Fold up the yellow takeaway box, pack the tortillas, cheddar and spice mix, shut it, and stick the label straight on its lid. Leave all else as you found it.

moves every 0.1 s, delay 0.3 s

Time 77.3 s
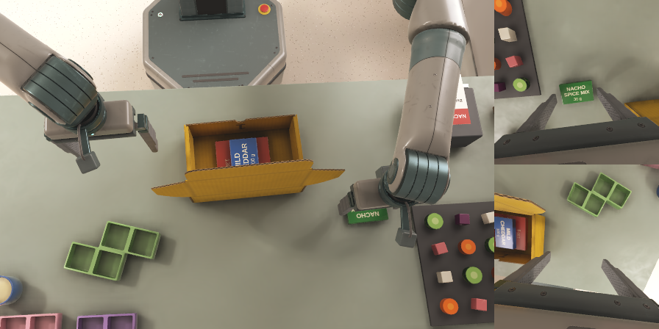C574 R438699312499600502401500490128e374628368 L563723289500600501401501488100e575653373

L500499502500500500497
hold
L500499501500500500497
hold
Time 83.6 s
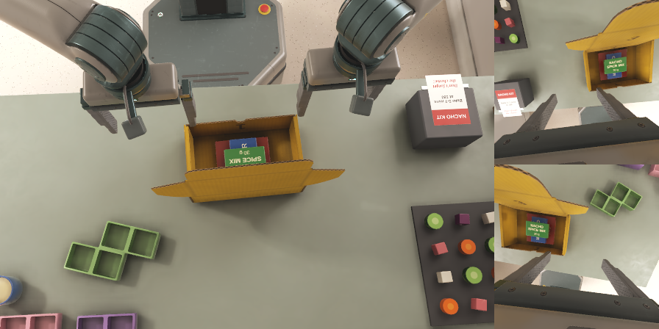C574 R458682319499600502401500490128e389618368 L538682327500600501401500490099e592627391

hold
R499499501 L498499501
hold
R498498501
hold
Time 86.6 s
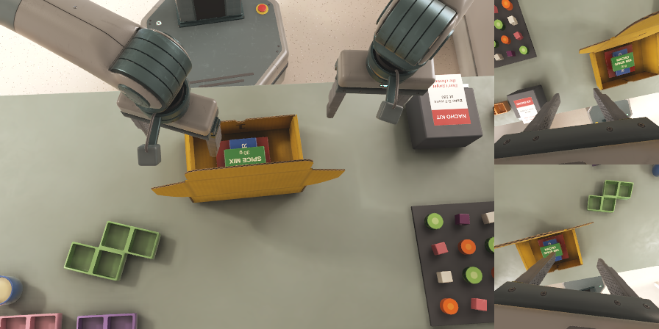C574 R472677309499600502408498539096e403614358 L547677322500600502400500509078e591626392

R495490488500537501492 L489490483500518501494
R495490489500537500500 L489490483500518500500
R495490489499537500492 L489490483499518500495
R495490489499537500500 L488489483499518500500
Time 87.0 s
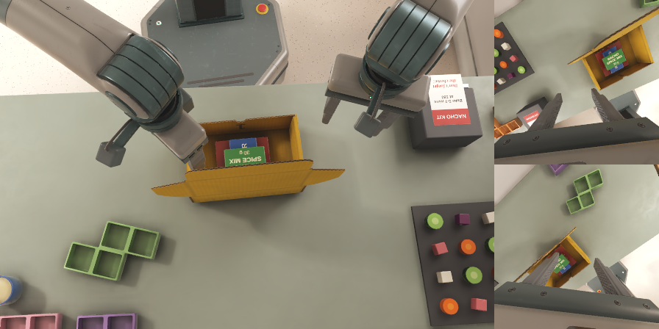C574 R470674304499600503436497577080e407611359 L543674315500600502405499531067e584625387

R495490489499537501492 L488489483499517500495
R495489489500537501500 L489489483500517500500
R495490489500537501492 L489490483500518500495
R495491489500537501500e518500500 L490491484500518500500
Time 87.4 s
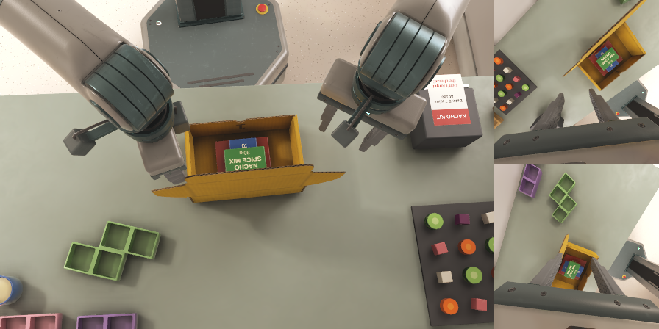C574 R469671300500600502472498596064e408610360 L540671310500600502413499549057e577625383

R496493488499537501494 L490493484499517500500
R496498485499534501500 L492500483499514500500
R498504483499529500500 L494506482500510500500
R498506487500519500500 L496507487500506500500
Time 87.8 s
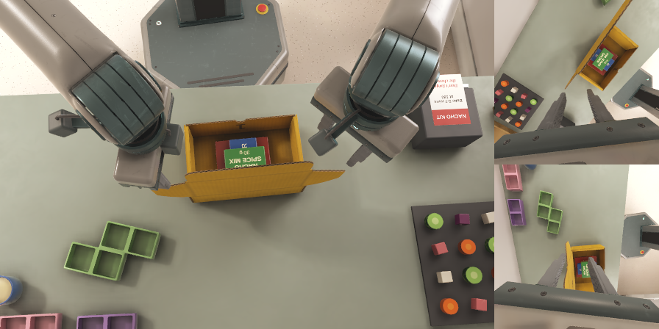C574 R467668295500600503524497597050e414609361 L536667302500600502428498569052e564625378

L498504494500502500497
R499500500
hold
hold
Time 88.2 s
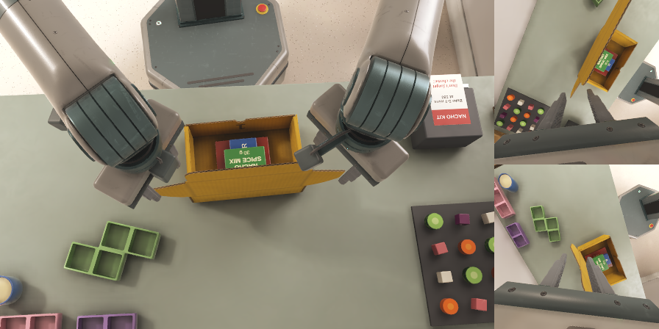C574 R466669290500600503548497587050e418611359 L534669297499600503435497576051e556626375

hold
hold
hold
hold
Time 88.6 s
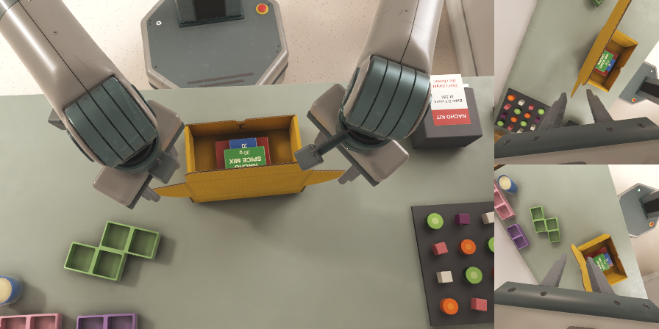C574 R466669290500600503549498587050e418612359 L534669297500600502435498576049e556626374

R501499502
hold
hold
L500500502
R499499502
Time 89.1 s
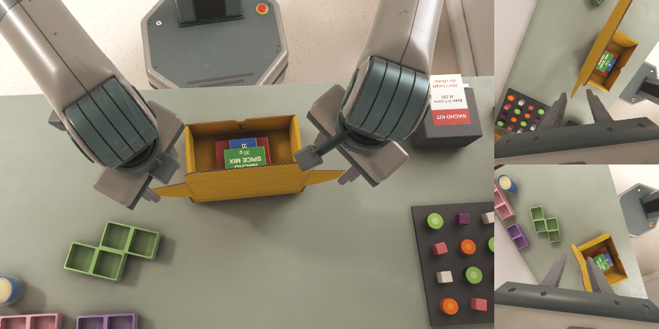C574 R466669290500600503549498587050e418612359 L534669297500600502435498576049e556627374

hold
R499501502 L500501502
R500512501 L501512502
R501524501 L501524502e511511499
R501533501 L501533502
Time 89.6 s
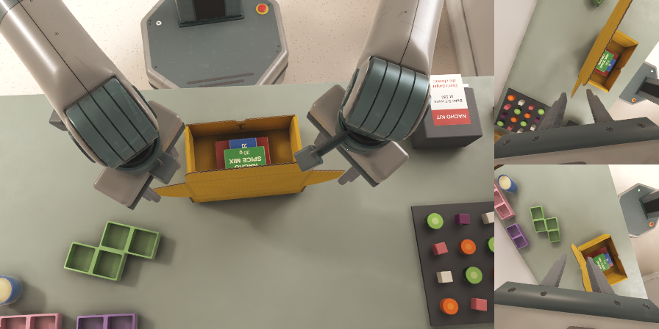C574 R466669290500600503549498587050e418612359 L534669297500600502435498576049e556627374

R500533501499500500490 L501533502500499500491
R499522502499503500500 L499523503500497500500
R499510503500506500473 L499510504499494500483
R500501508500512500500 L497501508499488500500
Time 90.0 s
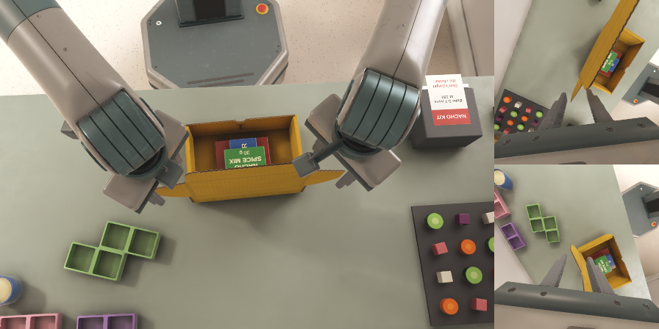C574 R467678290500600503549498587050e416614358 L535678297500600502434498575048e560629375

R501499514499518500486 L497499513499482500486
R504499519498524500500e489496502 L493499517499476500500
R506499520498529500491e489496503 L490499519498471499495e514495508
R510499520497532500500 L486499518497468500495e512493508
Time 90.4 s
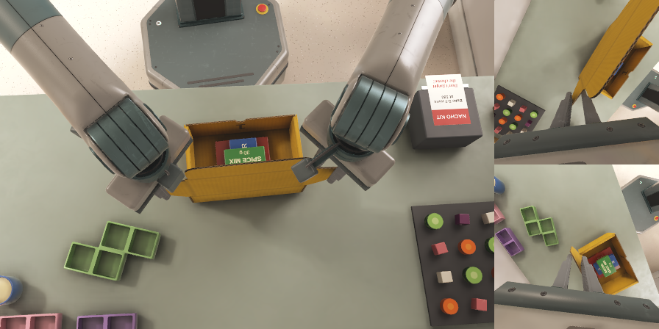C574 R467682292500600502557498582012e414614357 L534682298500600502427499569012e565632375

R508500517496535500500 L489500516496464500500e512493507
R509501516495537499500e497489507 L488501513495463501500e510494507
R509502514494537498500e495492505 L488501512494464501500
R508503514492533496500 L489503512491467502500
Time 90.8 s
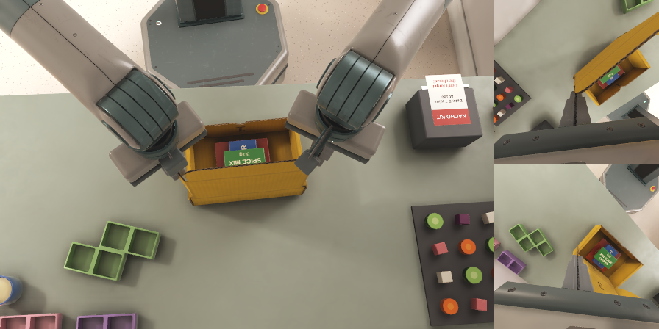C574 R470683299501600498585501553002e409609361 L529682305500600498406501534002e572629379

R506505515489527496500e487487510 L490505514488472502500
R503508519484518496500e481485512 L493508518484481501500
R500512521481510496500e479483515 L495512521480490500500
R497517523478504497500e479486514 L497517523477497498500
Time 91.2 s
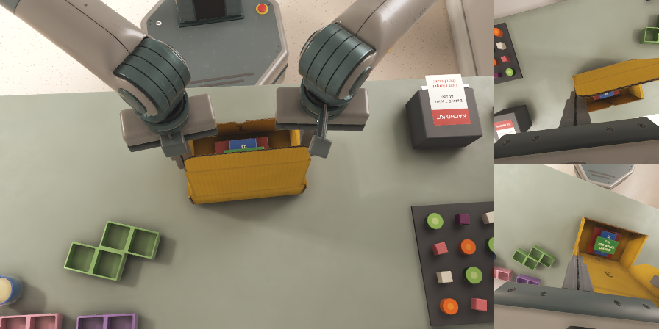C574 R473684303502599486599500515002e405603365 L526684309502599486400501493002e578626384

R496521524476500498500e482493509 L498520524475501497500
R496524523475499499500e489501501 L499524522474502497500
R496527521476498499500e500506495 L499527520474502496500
R496529517477498499500e505519484 L500528517475502496500
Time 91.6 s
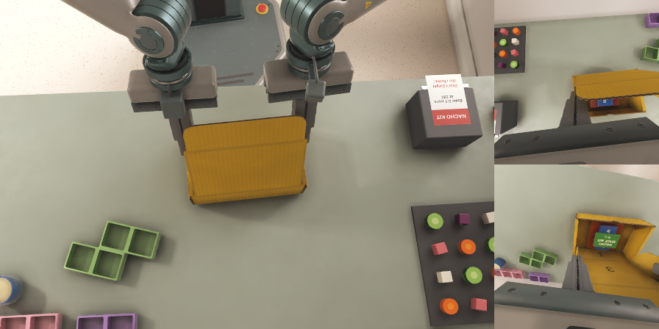C574 R473688309504592461600498507002e399598370 L524688315505592462401499485002e588625390

R497529514478499500500e506535472 L500529514477502496500
R498527510481500499500e507546466 L500527511480501497500
R498524507485500499500 L499524507483500498500
R499516504491500499500 L499516504489500499500
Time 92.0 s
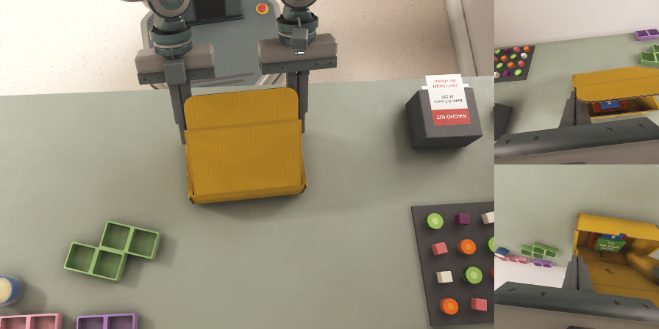C574 R472696316507572431599500510002e397598370 L524696322507573432401500489002e596628395

R499509502498500500520 L499509503496500499520
R499504501502500500500
R499502500 L500501500
hold
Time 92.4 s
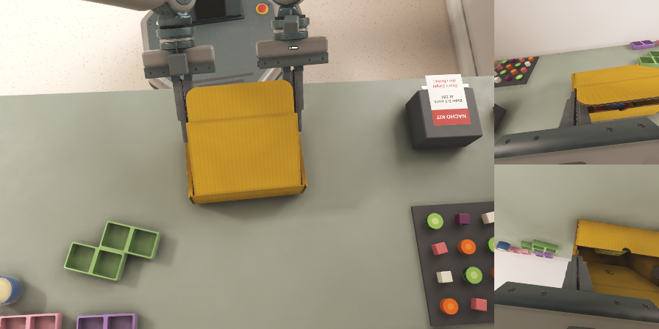C574 R472703319509556417599500511010e402612359 L524704324508557418401499490013e598639392

R498497503 L502497503
R490488517502500501500 L508487519502500500500
R480478529504500500500e477478517 L516477535504501500507
R470477520507498498500e450481522 L524473533506507499500
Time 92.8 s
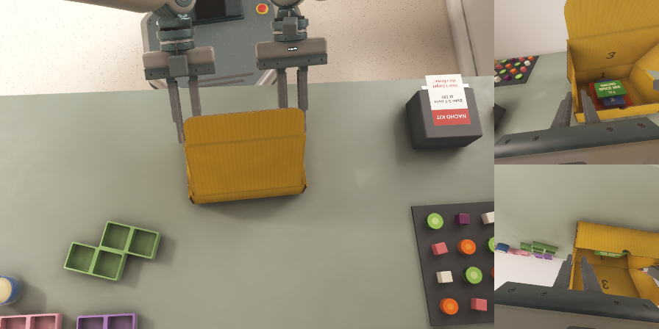C574 R472704319509558419599500511022e401612359 L524704324508558419401500490022e597639392

R466484497512496495496e425497523 L527476521508514498512
R475494469519494490500e411523517 L521481505511523496500
R488498452524491487497e424532513 L511483498513529495513
R498497447525490485500 L504482495513531495500e519483540
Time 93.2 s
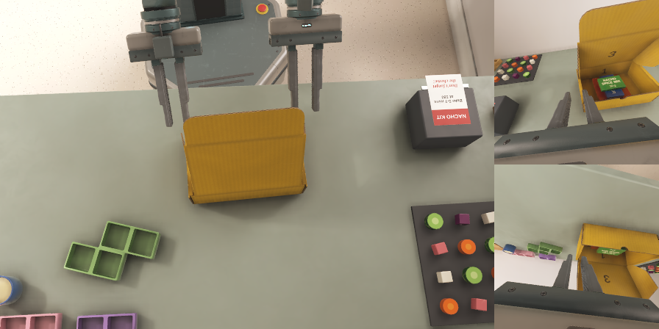C574 R465698326511562423599498512022e393607364 L530697334505562422400501494041e604634400

R503494449524490484494e467533499 L502481496513530496512e509482527
R508495451523490484500e481548485 L501481496512530496500
R511498453523490484500e496559474 L498482496512530496500
R515503455524490485491e513559469 L496484495513530495515e494504487
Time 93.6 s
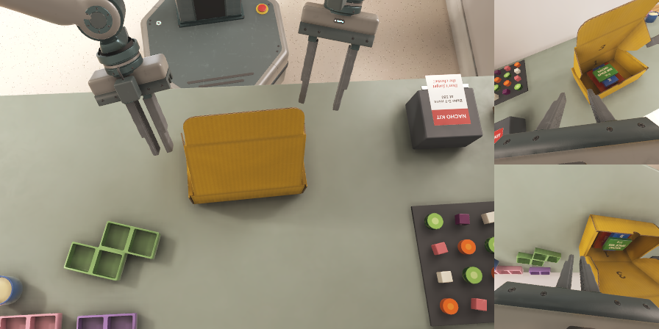C574 R460697309528579445596479519008e366614370 L534691333484574434404505529066e617629419

R520505461523490485500e528553467 L495486496513529495500e490507478
R525505467522490485500 L494487497513529496515e485507471
R538506477516492489500 L493486497513530496500e478502466
R551507486509496493500 L490485496513533495515e468500457
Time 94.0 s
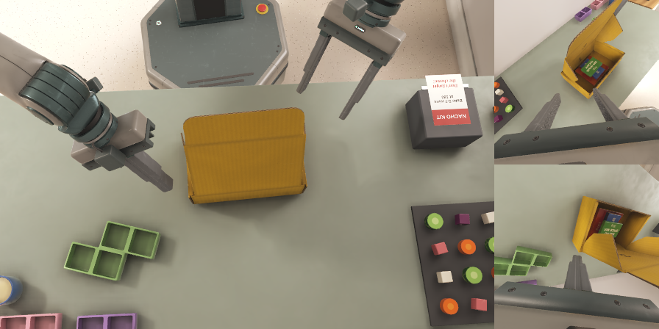C574 R464697292548584475588456519000e363632363 L534685331469584456421503561081e617626421

R562508496 L488486495514535495500e459499451
R565508502500500499500 L486487495515535495515
R548507505 L484488495515534495500
R525503503 L482489495514534495500
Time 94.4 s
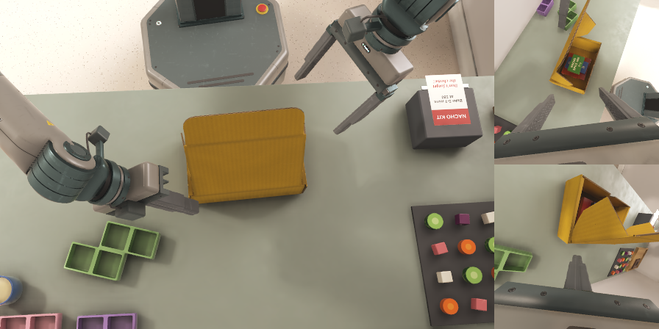C574 R479700284559580495580442516000e379645352 L532680329462591484450494586111e610627410

L469490493510526496500
L450491491506515497500e437496462
R499498502 L436497492502506498500e442495470
L431503494e447498474
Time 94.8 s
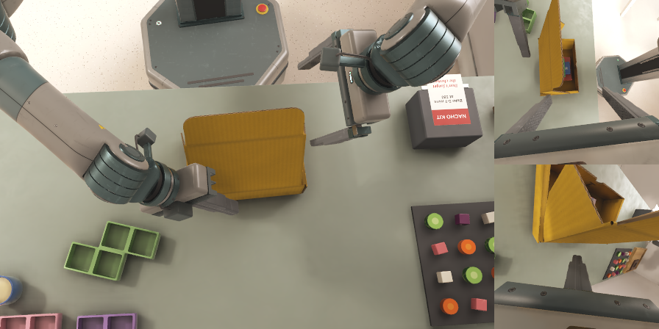C574 R494702285559580495580442517000e393646348 L526676327467593517489478597126e591627392

L445513502503501500500e460508478
L465522510508502501500e474518482
L484529516511503502500e487525485
L493532518512504502500e492528487
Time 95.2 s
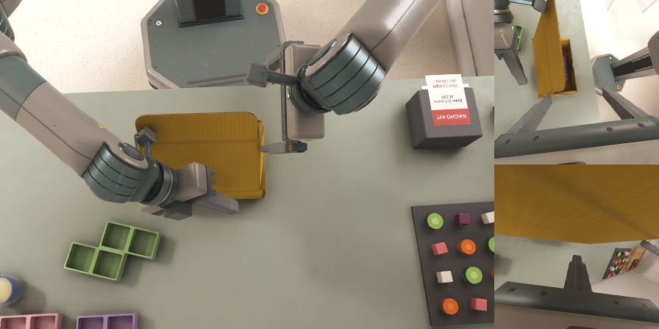C574 R494702285560580495580442517000e393646348 L505676324471593524497474597126e571625380

L497523514509503502500e495521491
hold
hold
L500501503
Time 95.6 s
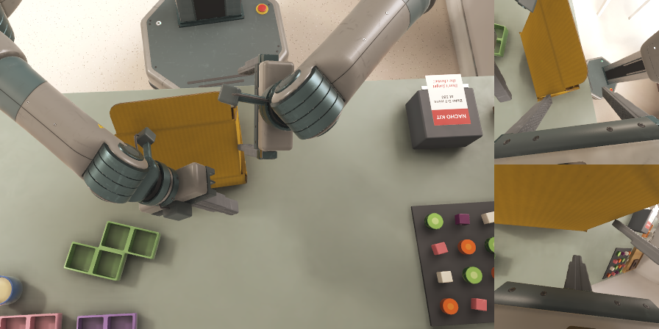C574 R494702285560580495580442517000e393646348 L498685328471589536501463593126e565632375

hold
hold
hold
R478494495 L514493506499496499500
R455489490 L526487510498491498486
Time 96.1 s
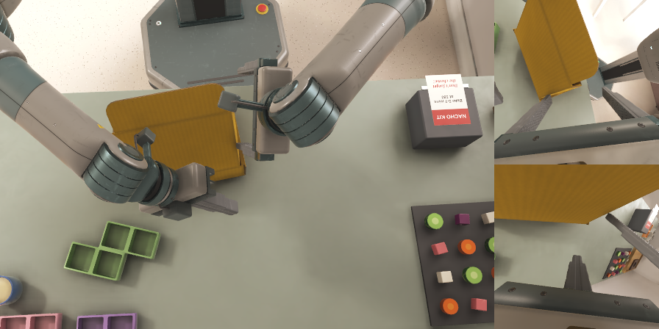C574 R494702285560580495580442517000e393646348 L498688329471587539502460592126e565634374

R438485486 L524484510495481497500
R436484488 L512487508493473496475e537479526
R435484490 L502489505492467495500e531474527
R434483494499499502510 L498490505492465494489e524471528
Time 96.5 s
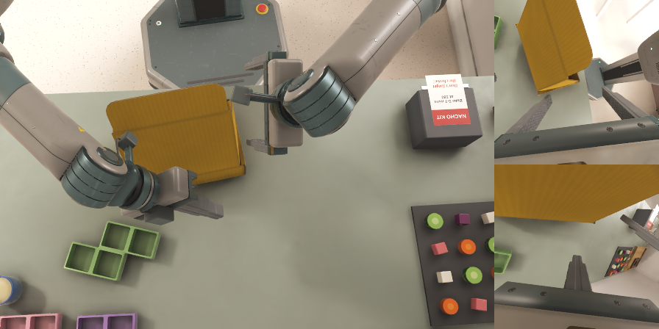C574 R484700282560580495580442517000e388646349 L503685331469588536495461592113e570633377

R434482501495497507509 L496489505491465494500e518470527
R434481509491496513505 L497489505491465494489e512468527
R435478516488495516500 L497488506491465495500e506465526
R437477522487494518507 L498488506491465495489e499462525
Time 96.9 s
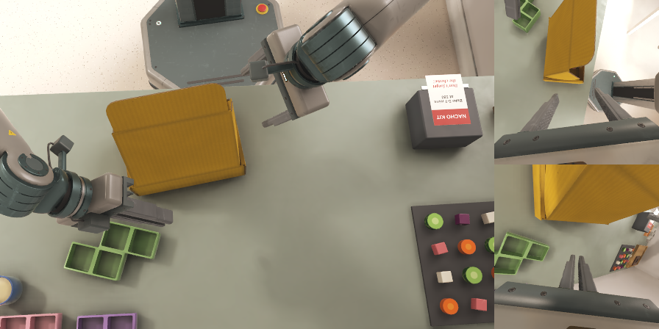C574 R461695278559581494580443518010e376646353 L504682333466593513456472586090e583623387

R443476530487494518500 L498488506491465495500e491460524
R452475539487494519507 L499489506491465494489e483458523
R466475549487494519500 L500489506492465494500e474457522
R478475555487494518507e473472534 L500489506492465494489e466456521
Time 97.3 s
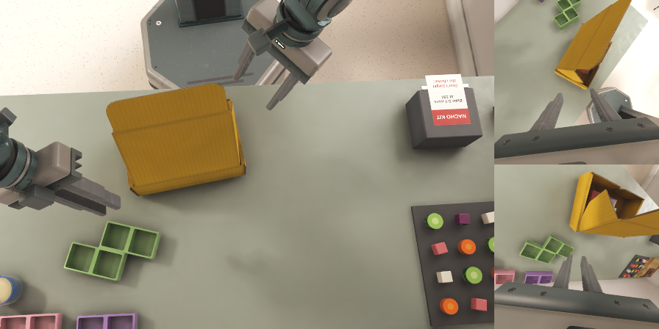C574 R438687284543589485588462530022e361637362 L503678335473595488422485561068e586610398

R486475560487494517500 L500490505491465494500e458457519
R492475561488494517504 L498490504491466494494e452459516
R505477557490495515500 L489490504492471495500e446466511
R518483549492496513500 L480492502494477496500e445475504
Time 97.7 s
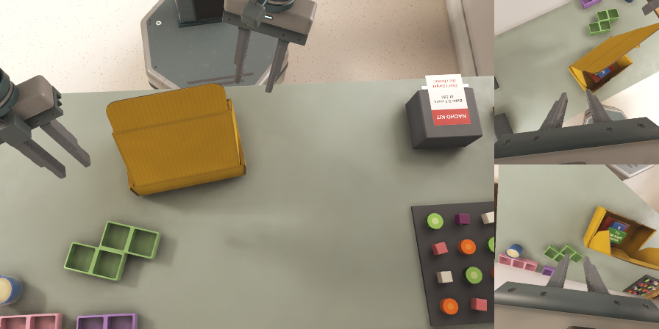C574 R425679301524593472591489541036e347628375 L503674336489595470403496523046e578594407

R530501529495497508500 L474505493497486498500e451491490
R535517509 L474519485
R526520498 L482520486
L491512492
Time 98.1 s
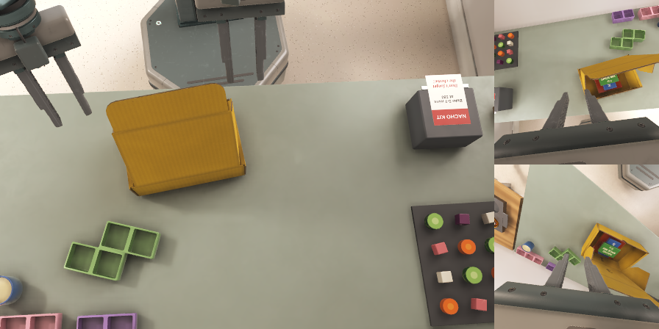C574 R427671320510591460588510546040e344618384 L498672337507591460401503489040e560581412

R504501501501500500500
hold
L501498502499500500500
hold
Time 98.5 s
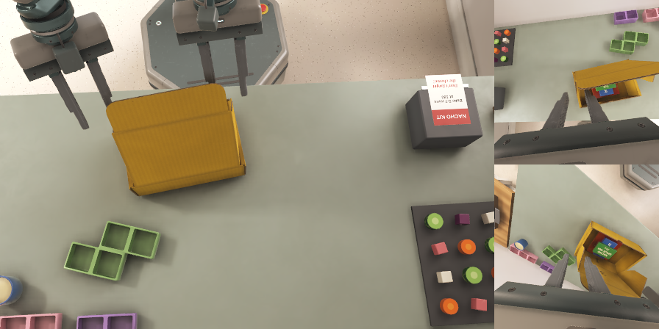C574 R435677320509591460588512547040e350616379 L492678332509592461401503486040e549582406

hold
R501500501 L501499501
hold
L502498502
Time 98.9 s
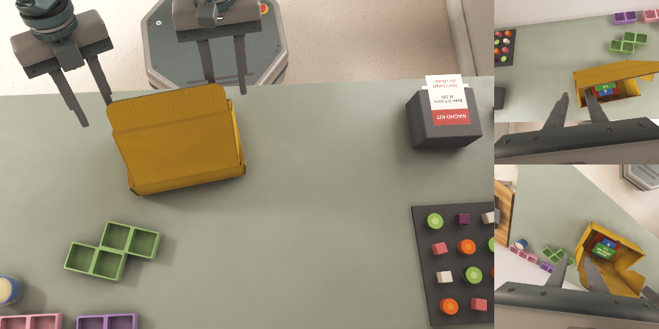C574 R435677320509591460587512547040e351616379 L492677333509591460401503486040e549582406

R502499501
L502498501
hold
hold
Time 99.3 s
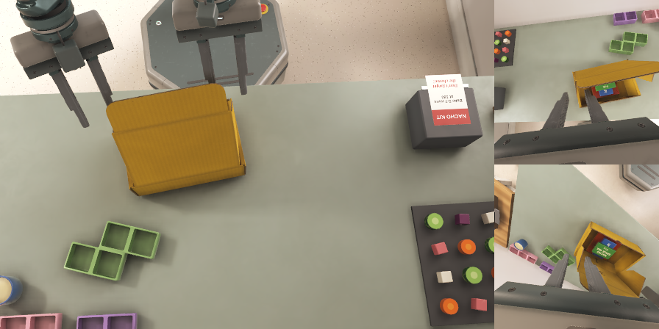C574 R435677320509591460587512547040e351616379 L492677333509591460401503486040e549582406

hold
R507504501501510496500
R512510499502519492497 L501501500500500500497
R514517495502519492500 L502511494
R511521491501512494500 L503522488
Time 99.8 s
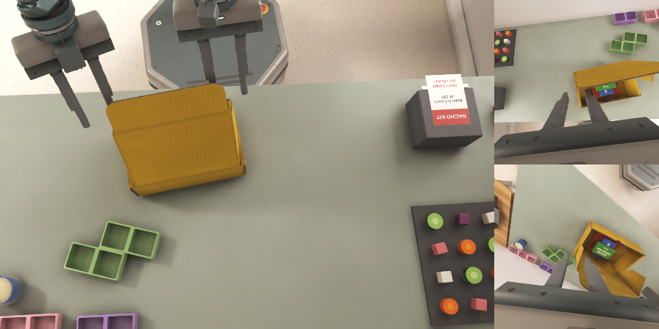C574 R435677320509591460587512547040e351616379 L492677333509591460401503486040e550582406

R507525488 L504530483500501500500
R504525487500501499478 L504531483e495517480
R503516491 L503521489500501500500
R503507497 L501509495500501500478
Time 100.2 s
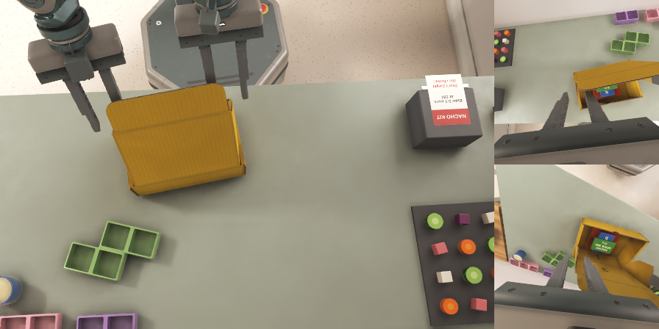C574 R440683318509592461596503528037e355619374 L493682330509591460401503486040e549586402

L501501500
hold
hold
R501499500499500500485 L501499501499500500485
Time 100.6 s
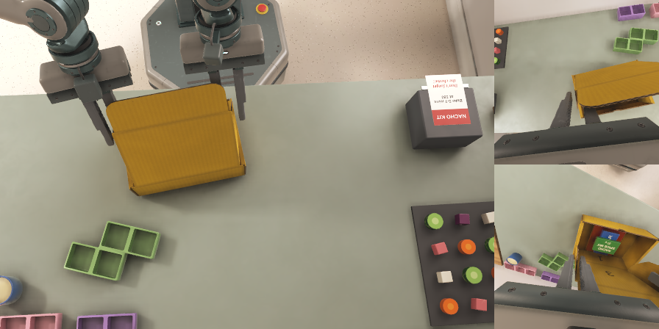C574 R440689314509592461596503528015e356621373 L493689325509592461401504487015e548588399

R501499501499502500500 L500500502499498501500
R501500503498504499500 L499501503497496501500e501503497
R501501505497506497500 L499502504495494502500
R502504506495507495500 L499504505493494502500e500502498
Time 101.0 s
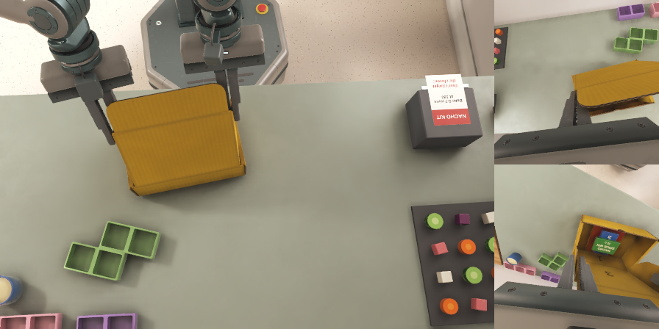C574 R441689315509591460596503528003e356621372 L493689326508591460401504488002e548588399

R505507508491507494500e497502501 L503508506490494502500e501501499
R511510509488506495500 L509511507487495501500e506504497
R520513509486505496500 L520514506485499499500e518511493
R528515508485503497500 L530516503485502497500e529517491
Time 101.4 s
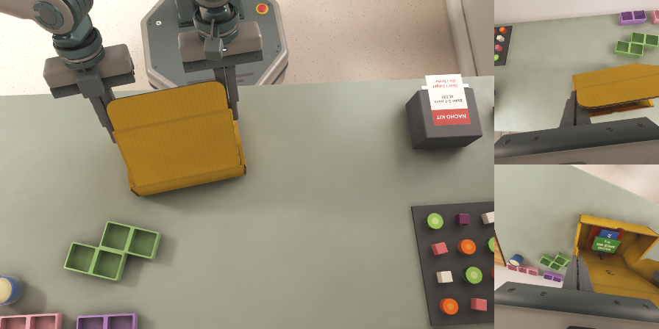C574 R441691316510589455598500521002e354621373 L492690326510589455402501481001e547588399

R535517506485502499500 L538517500485504496500e541527487
R539517505485502499500 L542518498486505496500e552537485
R542516503487502499500 L545517496488505497500e558543486
R543515502489503499500 L545517495490504498500e560545491
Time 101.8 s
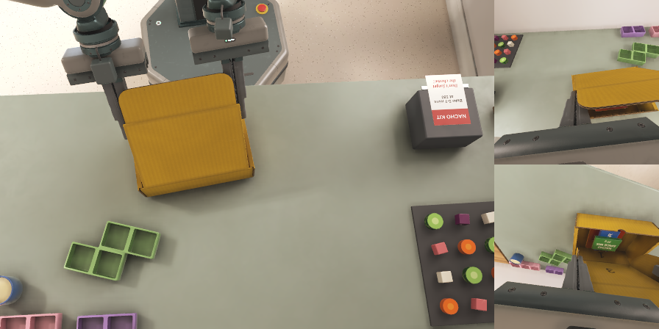C574 R448695318511578438599499516002e361622368 L499695328511577438402499481001e556592397

R539513501491503499500 L541515495492503499500e557546496
R534512500492503499500 L535514496493502499500e552545499
R527509500493502499500 L527511497494502499500e540539500
R519507500495501499500 L519509498497501499500e529529501
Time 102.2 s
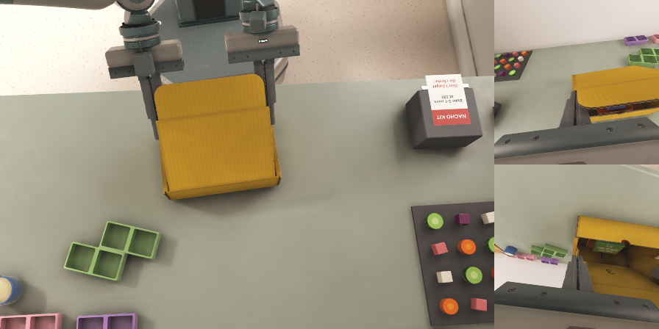C574 R460700319510566426599500513002e376624360 L512699326510566425401500487002e571603393

L511505499499500500500
R505501501
hold
L501502501
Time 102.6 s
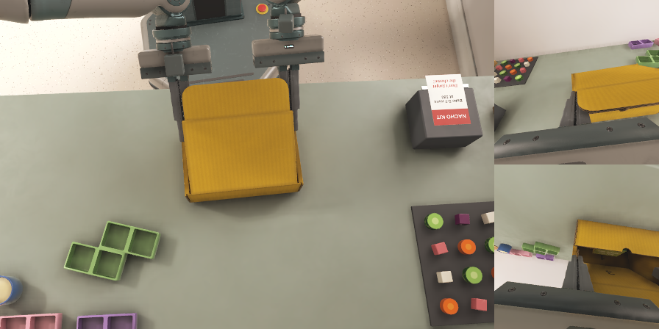C574 R471704319508559419599500510002e391628354 L523703324508557418401500490001e586617393

hold
L500499501500500500500
hold
hold
hold
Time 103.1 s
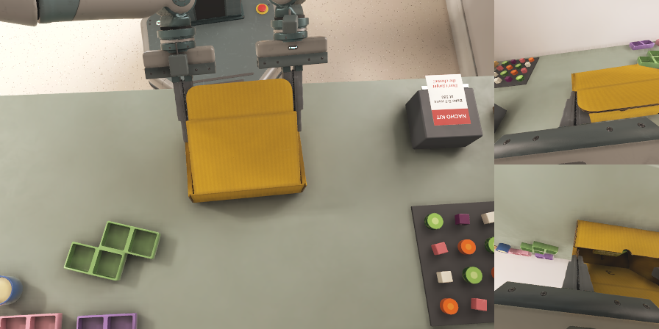C574 R472704319508558419599500510002e393628353 L524703324508557418401500490001e588619393

L499499500500500500520
hold
hold
L500499501
L501498503
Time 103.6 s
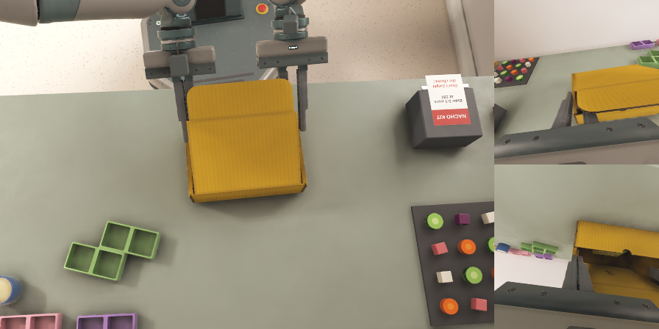C574 R472704319508558419599500510002e393628353 L524703324508557418401500490021e588619393

L508490517503500500500
L517480533505500500505
L527475535507505500500e543488548
L533477525507511499511e557500559
L530481513510518498500
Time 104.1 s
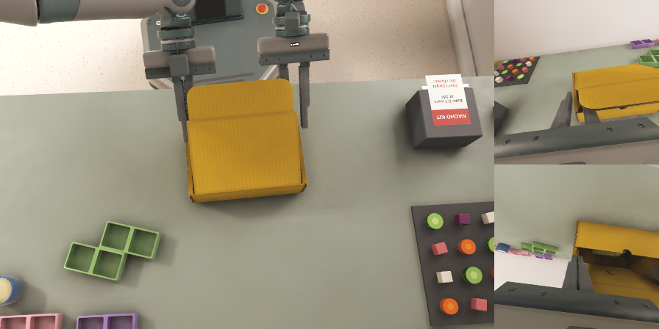C574 R472704319508558419599500510002e393628353 L525702327508558419401500490021e589619395

L521482507513524497508e538489561
R484503494 L514482504513525497500e516473552
L507481503511523498500e502468539
L507481502510520498500e498476526
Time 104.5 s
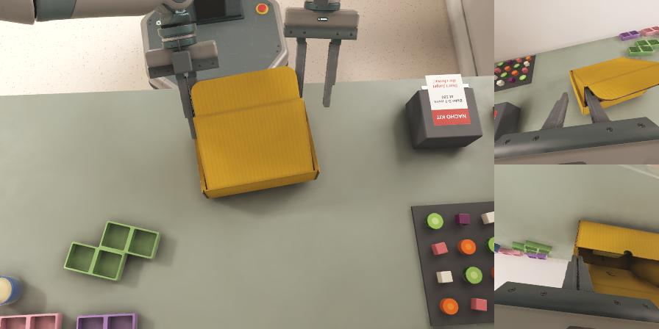C574 R476703321515558420599497516002e391628354 L533695335495567426400501508053e606616413

L500484500509520498510e502495510
L497487498510520498500e509515497
L495489499510522498500e514530488
L494490501511524498514e512534481
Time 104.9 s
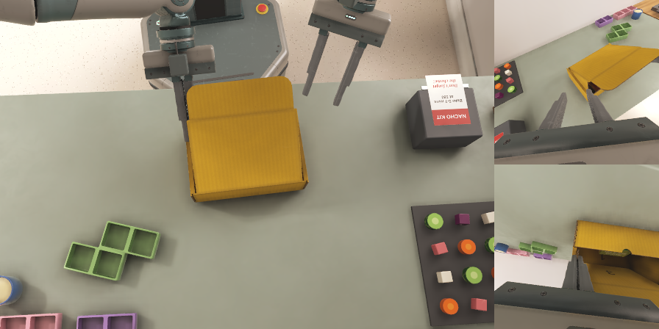C574 R472704319509558419599500511002e392628353 L535689336475578443408500540059e610607429

L492489502513528498500
L489489501515532498516
L485489501517535498500
L483490500517536498515
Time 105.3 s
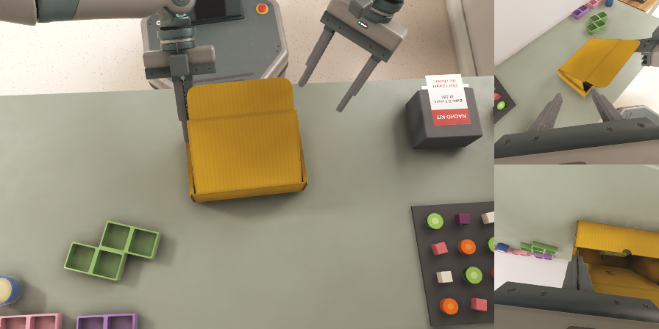C574 R472704319509558419599500511002e392628353 L534685335464586463424495564073e614617424

L481491500516536498500e458508444
L480492499516536498516e449507442
L480494499516535497500e441507442
L477495498516533497507e435511443
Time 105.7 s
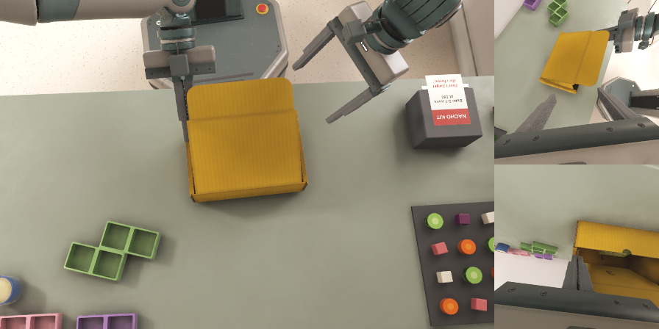C574 R472704319509558419599500511002e392628353 L530682335458590495452483586104e608621411

L467496497513527498500e434510450
L454497494509519498500e435509458
L440501493504510499500e440506467
L437508493e448507474
